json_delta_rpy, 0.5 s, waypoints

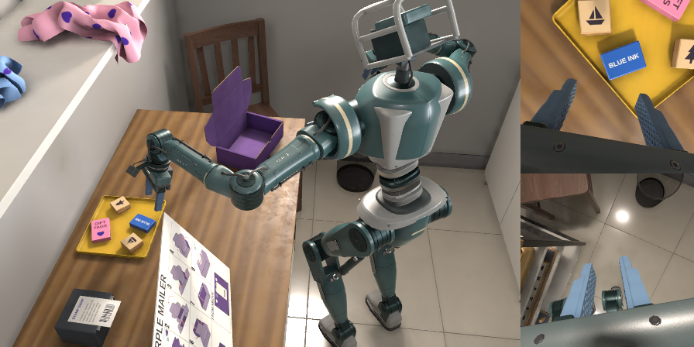R 398 -216 1002, 34 0 -94, -1 -100 0, 28. L 243 716 941, -1 27 -96, 100 2 0, 68. Base. Camera -844 921 2009, 65 -34 -68, -48 -87 -2

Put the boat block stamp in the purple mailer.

{"right": {"position": {"x": 0.2, "y": 0.0, "z": 0.0}}, "left": {"position": {"x": -32.8, "y": 82.6, "z": -40.8}, "rotation": {"roll": 0.1, "pitch": -0.4, "yaw": 16.8}, "grip": 0.66}, "base": {"forward": -0.1, "left": -0.2, "turn_left": 0.0}}
